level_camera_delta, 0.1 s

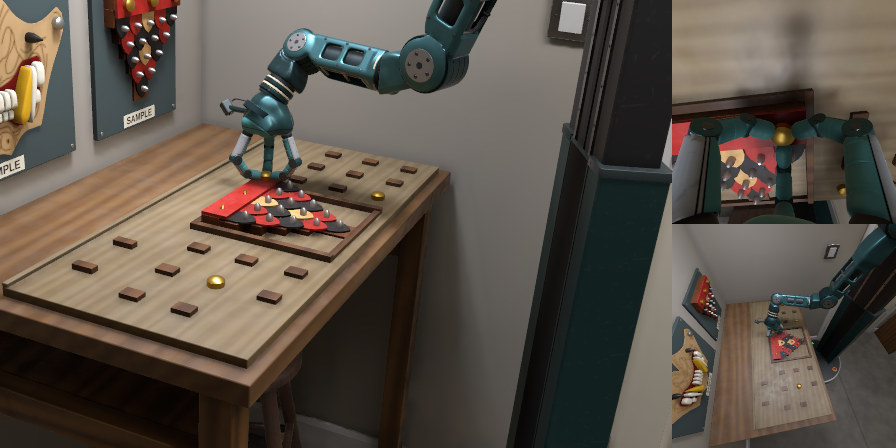R -90 552 1482, 1 100 -1, 86 -1 51, 21, tips 0 -20 135, 16 9 136, -16 9 136. Base. Camera 601, 3 39 92, 100 -7 0

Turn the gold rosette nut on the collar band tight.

R500500500501554501485t500506497i491496495m508496495
